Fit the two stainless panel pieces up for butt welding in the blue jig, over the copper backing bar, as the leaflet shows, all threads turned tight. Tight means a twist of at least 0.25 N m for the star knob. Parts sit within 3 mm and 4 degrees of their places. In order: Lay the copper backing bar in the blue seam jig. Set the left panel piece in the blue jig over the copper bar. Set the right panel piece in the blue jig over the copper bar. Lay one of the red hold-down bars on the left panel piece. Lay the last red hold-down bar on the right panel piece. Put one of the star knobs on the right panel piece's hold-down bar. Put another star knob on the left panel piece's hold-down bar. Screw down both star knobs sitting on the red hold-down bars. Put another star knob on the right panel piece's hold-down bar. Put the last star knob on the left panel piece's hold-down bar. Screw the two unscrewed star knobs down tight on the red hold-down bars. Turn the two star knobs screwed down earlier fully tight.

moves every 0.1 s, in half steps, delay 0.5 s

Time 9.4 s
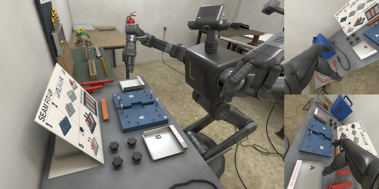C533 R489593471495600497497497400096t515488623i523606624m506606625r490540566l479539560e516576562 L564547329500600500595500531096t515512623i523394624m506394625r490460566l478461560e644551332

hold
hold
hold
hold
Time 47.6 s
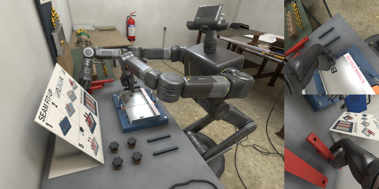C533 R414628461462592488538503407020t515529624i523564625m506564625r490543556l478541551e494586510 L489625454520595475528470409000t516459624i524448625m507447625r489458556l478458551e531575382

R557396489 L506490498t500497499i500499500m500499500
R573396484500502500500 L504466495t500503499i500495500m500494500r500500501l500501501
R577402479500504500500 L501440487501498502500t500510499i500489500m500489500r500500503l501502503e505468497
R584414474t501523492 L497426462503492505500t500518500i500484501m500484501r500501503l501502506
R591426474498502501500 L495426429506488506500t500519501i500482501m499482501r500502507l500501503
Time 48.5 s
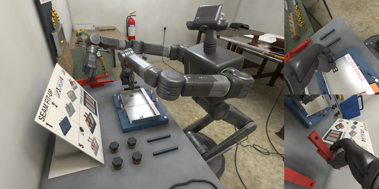C533 R429602457461592489536504407021t516529624i524565626m505565625r490543556l478541551e497576528 L489617453519595475530470409015t515469624i524439625m507438625r490458558l478459553e532570379

R603494452499502498500e502492503 L486498387505486508500l500500502
R598492441500502500500e497486488 L486496387505486508500
R595492433500502500500e490484470 L488498386507486507500
R592494428500502500500e487480458 L490498385507484507500
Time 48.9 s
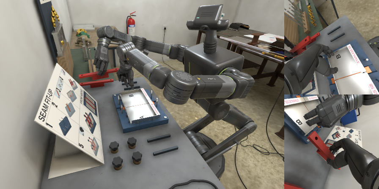C533 R450593451461591489534504406021t516529624i524565626m505565625r490543556l478541551e500573537 L486607433516597482541477412049t515485625i524421626m506421626r490459564l479461558e540568361

R587494424500502500500t500523492m500490496e486476449 L488498386505484508500
R587502424500504500500e485480440 L488498386504486507500
R582514428e486486438 L487500389504486507500
R575530432499502498500e487492437 L487502389505484508500
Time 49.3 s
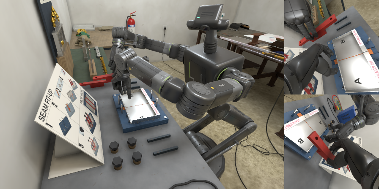C533 R471593441461591490533504406021t516529624i524565626m505565625r490543556l478541551e500571536 L483606410512599488551483416050t515486625i523421626m506421626r490460566l478461560e549571347

R566546443499502498500 L486514390505484508500
R553554456500502500500 L487524396505486508500
R533554474 L489542409505486508500e527528480
R518540488 L492554429505486508500e524528482
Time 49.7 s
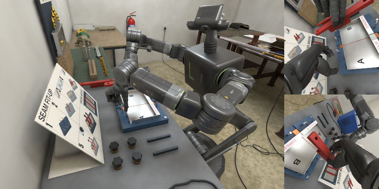C533 R489594425460591491531504405021t515529624i524565626m505565625r490543556l478541551e497567524 L480607385508599494561490421050t515486625i523421626m506421626r490460566l478461560e559574337

R508518497 L496554457503490505500
L500544481
L502524496
hold
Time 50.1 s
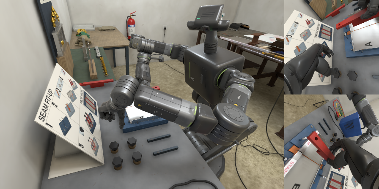C533 R501605413461592492529504405021t515529624i524565626m505565626r490543556l478541551e495569514 L476611363502600499570498428050t515486625i523421626m506421626r490460566l478461560e565579332

R502492503
hold
hold
Rt499523492m500489495
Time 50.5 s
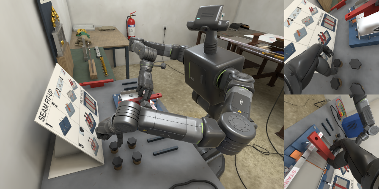C533 R502610412461592492529504405021t515529624i525565626m505565626r490543556l478541551e495571514 L475622354499600501574501433050t515486625i523421626m506421626r490460566l478461560e568584330

R502492503
R502492506 L501494504
L500494507
R502494506
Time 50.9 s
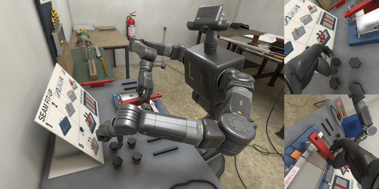C533 R502610412461592492529504405021t515529624i525565626m505565626r490543556l478541551e495571514 L475622354499600501574501433050t515486625i523421626m506421626r490460566l478461560e568584330

hold
hold
R503494505493502507500
R502498506488502510500
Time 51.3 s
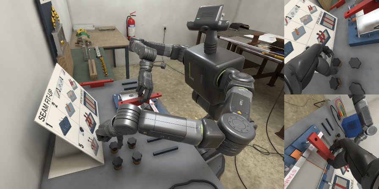C533 R502610412461592492529504405021t514529624i524564625m506565626r490543556l478541551e495571514 L475622354499600501574501433050t515486625i523421626m506421626r490460566l478461560e568584330

R503500508491502508500
R503498505
R504500502498500501500
R503506501
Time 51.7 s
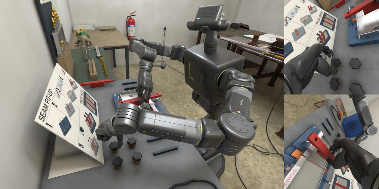C533 R502610413459591491529503404021t514529624i525564625m506565626r490543556l478541551e495572515 L475622354499600501574501433050t515486625i523421626m506421626r490460566l478461560e568584330

R504508502
R504508502
hold
R502496503
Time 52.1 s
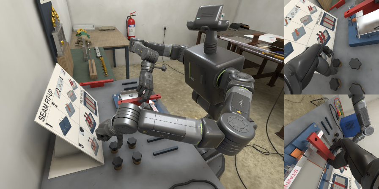C533 R502612413456589487528500404021t514529624i525564625m506565626r490543556l478541551e495573517 L475622354499600501574501433050t515486625i523421626m506421626r490460566l478461560e568584330

Rt501523492
hold
hold
R504498502
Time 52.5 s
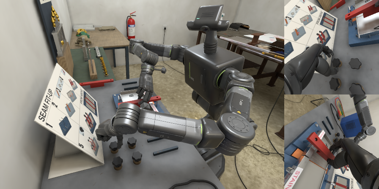C533 R502615413456589487528500404021t514529624i525564625m506565626r490543556l478541551e494575517 L475622354499600501574501433050t515486625i523421626m506421626r490460566l478461560e568584330

R503502501498502501500
R504506502
R504504502
R504504502
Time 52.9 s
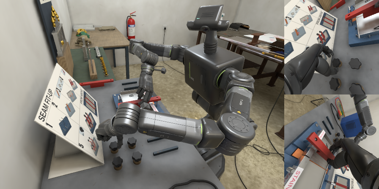C533 R502615413456589487528500404021t514529624i525564625m506565626r490543556l478541551e494575517 L475622354499600501574501433050t515486625i523421626m506421626r490460566l478461560e568584330

R501502502
Re501498502
R502494503
hold
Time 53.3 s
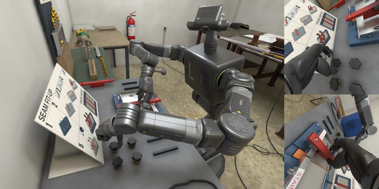C533 R502617413456589487527499404021t514529624i525564625m506565626r490543556l478541551e494577517 L475622354499600501574501433050t515486625i523421626m506421626r490460566l478461560e568584330

hold
R504498502
R501506502t501518494i498490497m500492496
R502504503499498498500t500506499i499497499m500497499
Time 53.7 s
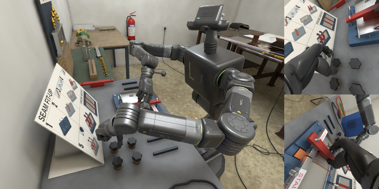C533 R502618413456589487527499404021t514529624i525564625m506565626r490543556l478541551e494577517 L475622354499600501574501433050t515486625i523421626m506421626r490460566l478461560e568584330

Rt500499500i500501500m500501500
Rt500499500i500501500m500501500
Rt500498500i500502500m500502500
Rt500498500i500502500m500502500
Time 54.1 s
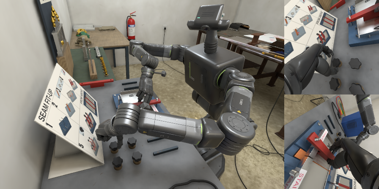C533 R502620413456589487527499404021t514529624i524564625m506565625r490543556l478541551e494578517 L475622354499600501574501433050t515486625i523421626m506421626r490460566l478461560e568584330

R499494503t500497500i500502500m500502500
R497472507t500493500i500507500m500507500r500498503l500500502
R488452515r500499503l500499503
R464460540502500499500r500498507l501498506
R440482565t501498500
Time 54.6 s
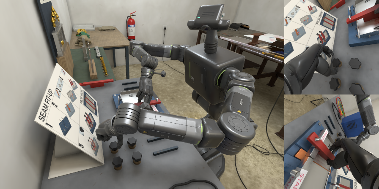C533 R502619413456589486528499404026t514526624i524567626m506568626r490543556l478541551e494578518 L475622354499600501574501433050t515486625i523421626m506421626r490460566l478461560e568584330

R426498577501500497500i499500500r500500504l500500503e520508582
R423502579r500500502l500500502
R424500578r500500502l500500502
R424502578502500499500
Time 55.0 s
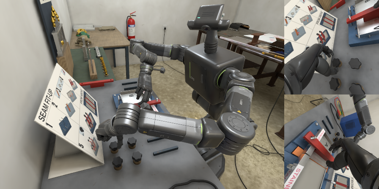C533 R498613416457589487528499404039t514520624i524574626m506575626r490542560l478540554e495575522 L475622354499600501574501433050t515486625i523421626m506421626r490460566l478461560e568584330

R424502578r500499501
R426502577502498499500r500499501
R423500579e520508535
R426502577e517506530
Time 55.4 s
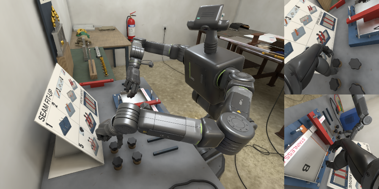C533 R482613433458590487528499404040t515519624i524574626m506575626r490541565l478540558e500578538 L475622355499600501574501433050t515486625i523421626m506421626r490460566l478461560e568584330

R426502577502500499500e513508520
R424504578e508510512
R423500576
R426504577502500499500
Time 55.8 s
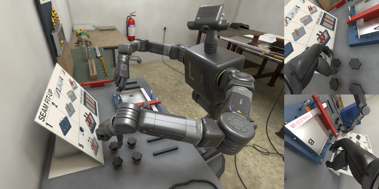C533 R465614449459590487529499404040t515519624i523574626m506575626r490540566l478540559e505581548 L475622355499600501574501433050t515486625i523421626m506421626r490460566l478461560e568584330

R423500576
R425502575
R431506571
R442510561502500499500e485498477
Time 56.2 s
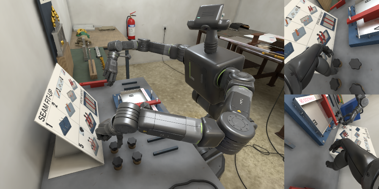C533 R449615465460591487529499404040t515519624i523574626m506575626r490540566l478540559e507583552 L475622355499600501574501433050t515486625i523421626m506421626r490460566l478461560e568584330

R461522539
R481528519
R496522505m500499500
R501506502501500502500
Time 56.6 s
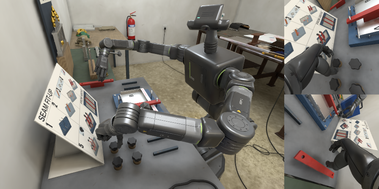C533 R433616481461591487529499404040t515519624i523574626m506575626r490540566l478540559e506584550 L475622355499600501574501433050t515486625i523421626m506421626r490460566l478461560e568584330

hold
hold
hold
hold
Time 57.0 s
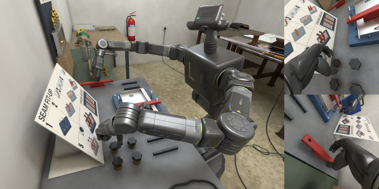C533 R427621487461591488529500404040t515519624i523574626m506575626r490540566l478540559e505586547 L475622355499600501574501433050t515486625i523421626m506421626r490460566l478461560e568584330

hold
R503496498
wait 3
R503512498
R502524496t500502500i500497500m500496500
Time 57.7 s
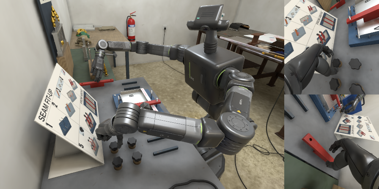C533 R427621487461591488529500404040t515519624i523574626m506574626r490540566l478540559e505585548 L475622355499600501574501433050t515486625i523421626m506421626r490460566l478461560e568584330

R502528496t500505500i500494500m500494500
R503522498m500494500
R504510499500498500500t500504500i500494500m500494500
Rt500504500i500494500m500494500
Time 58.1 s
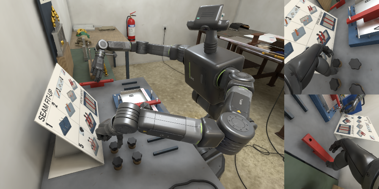C533 R428622486461591488529500404040t515519624i523574626m506574626r490540566l478540559e505586548 L475622355499600501574501433050t515486625i523421626m506421626r490460566l478461560e568584330

R502498499i500494500m500494500
Rt500504500i500494499m500497499
Rt500504499i500497499m500497498
R501498502t501514497i499494498m500493497r500501498l501500498
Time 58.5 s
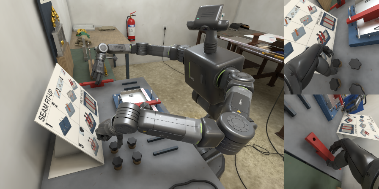C533 R428627486461591488530500405029t515524624i523568626m506567626r490540566l478540559e505588548 L475622355499600501574501433050t515486625i523421626m506421626r490460566l478461560e568584330

Rt502523492i498489496m500489495r500500497
Rt502525492i498488496m499488495l501500497
Rt502525492i498486496m499487495r500500497
Rr500500497l500500498
R503492501l500500498
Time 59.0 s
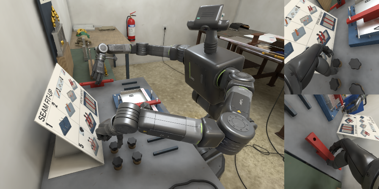C533 R428627486461591488530500405023t515526624i524563626m506564625r490540566l478540559e505588547 L475622355499600501574501433050t515486625i523421626m506421626r490460566l478461560e568584330

R503472501r500500497l500500498
R507448496
R528428477r500500497l500501498e502468506
R554422458
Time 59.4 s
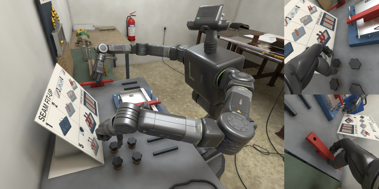C533 R428627486461591488530500405021t515528624i523563626m506563625r491540562l479540556e505588547 L475622355499600501574501433050t515486625i523421626m506421626r490460566l478461560e568584330

R576442444
R583464437t500525491r499501499l500501498
R585480433
R583482434
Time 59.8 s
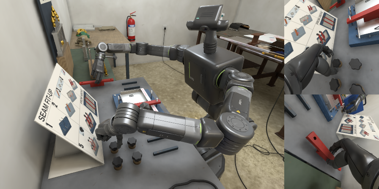C533 R428622485462592488530500405021t517527624i524563626m506562626r491540559l479540554e505585548 L474622355500600501574501433050t515486625i523421626m506421626r490460566l478461560e568584330

R587482432r500502499e500488500
R585482436e497484495
R586482434e492486488
R585482433e489488483
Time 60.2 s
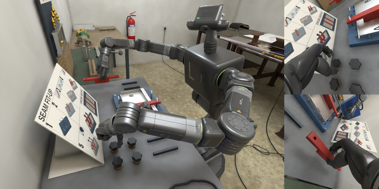C533 R443613473461591488530500405021t517527624i524563626m506563626r490540557l479541552e508582553 L475622355499600501574501433050t515486625i523421626m506421626r490460566l478461560e568584330

R583484434e485488477
R585482433e481482467
R586482434e479480461
R583480437e478478455
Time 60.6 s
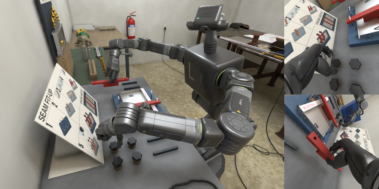C533 R461611459461591488530500405021t516527624i524563626m506563626r490542556l478541551e508580552 L475622355499600501574501433050t515486625i523421626m506421626r490460566l478461560e568584330

R579484442e477480450
R571488447500498500500e479482454
R550498463e485490467
R532510479e490500478
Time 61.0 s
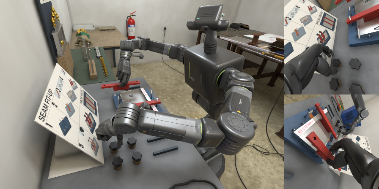C533 R478609445461591488530500405021t516528624i524563626m506563626r490542556l478541551e504576546 L475622355499600501574501433050t515486625i523421626m506421626r490460566l478461560e568584330

R515510493e495504489
Re498502497
hold
Rt499525492i498486495r500501499
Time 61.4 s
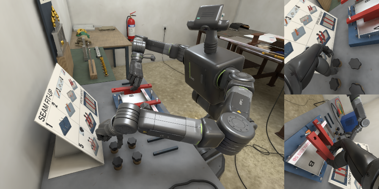C533 R493607433461591488531500405021t516528624i524563626m506563626r490542556l478541551e500573537 L475622354499600501574501433050t515486625i523421626m506421626r490460566l478461560e568584330

hold
hold
hold
hold
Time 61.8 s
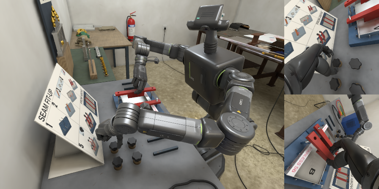C533 R496610431461591488531500405021t516528624i524563626m506563626r490542556l478541551e500574536 L475622355499600501574501433050t515486625i523421626m506421626r490460566l478461560e568584330

hold
R502494503
hold
hold
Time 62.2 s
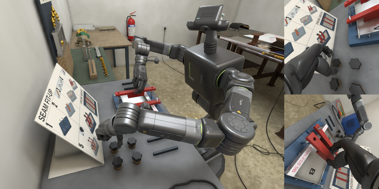C533 R496610431461591488531500405021t515527625i524563626m506563626r490543556l478541551e500574536 L475622355499600501574501433050t515486625i523421626m506421626r490460566l478461560e568584330

hold
R502494503501500502500 L501510502
R502496503504500502500 L501524502t500497500i500503500m500503500
R501498502 L503528501497500499500t500491500i500509500m500509500
